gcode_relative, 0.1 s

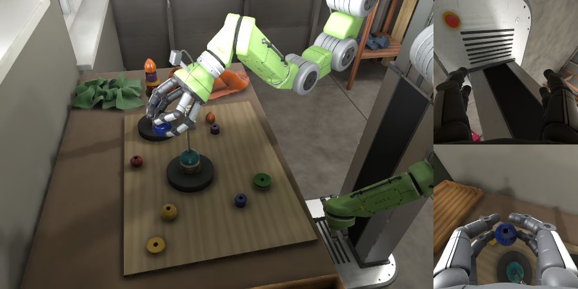R 650 114 1051, 75 33 -58, 40 -92 -1, 12, tips 18 -15 144, 18 13 143, -18 27 146, -18 -27 147. L 88 67 508, -33 -46 -82, 4 -88 48, 126, tips 18 74 147, 18 -74 147, -18 -74 147, -18 74 147. Base. Camera 624 698 1489, -13 -74 -66, -99 17 0

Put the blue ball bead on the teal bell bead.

T1 G91 G1 X-11.3 Y-10.9 Z7.1 A0.2 B-0.9 C0.7 S11.5
